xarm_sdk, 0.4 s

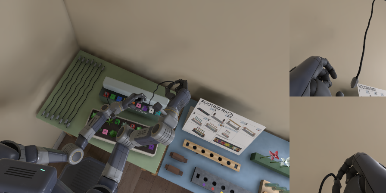R 628 -292 655, 75 49 -45, 66 -66 37, 2, tips 18 33 107, 19 56 109, 6 45 63, -10 43 56, -22 42 51. L 623 -201 270, 23 -96 -15, -76 -8 -65, 17, tips 17 -24 106, 17 -70 107, 6 -43 74, -10 -40 66, -22 -39 60. Base. Camera 200 -272 1477, 36 7 -93, 40 -91 8
right.set_servo_cartesian([628.0, -292.0, 654.6, 140.5, -54.7, 78.8])
right.set_gripper_position(22)
right.move_thumb(18.1, 33.1, 107.3)
right.move_index(18.5, 56.3, 108.8)
right.move_middle(6.1, 44.9, 62.8)
right.move_ring(-9.7, 43.1, 56.1)
right.move_little(-22.0, 42.0, 50.8)
left.set_servo_cartesian([623.2, -201.3, 270.0, -103.3, -48.1, -156.6])
left.set_gripper_position(152)
left.move_thumb(16.5, -24.4, 106.2)
left.move_index(17.1, -69.8, 107.4)
left.move_middle(6.4, -43.5, 74.2)
left.move_ring(-9.9, -40.1, 66.2)
left.move_little(-21.5, -39.1, 59.8)
base.move(0.0, 0.0, 0.0)

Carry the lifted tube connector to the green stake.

right.set_servo_cartesian([627.9, -292.4, 654.6, 140.5, -54.7, 78.8])
right.set_gripper_position(1)
right.move_thumb(20.2, 51.7, 96.9)
right.move_index(22.5, 37.6, 95.6)
right.move_middle(6.1, 45.0, 62.8)
right.move_ring(-9.8, 43.3, 56.0)
right.move_little(-21.5, 41.6, 51.1)
left.set_servo_cartesian([617.8, -216.3, 275.2, -102.6, -48.6, -157.6])
left.set_gripper_position(153)
left.move_thumb(16.6, -24.2, 106.3)
left.move_index(17.0, -69.9, 107.5)
left.move_middle(5.6, -43.5, 74.5)
left.move_ring(-10.2, -40.2, 66.7)
left.move_little(-21.1, -38.3, 59.4)
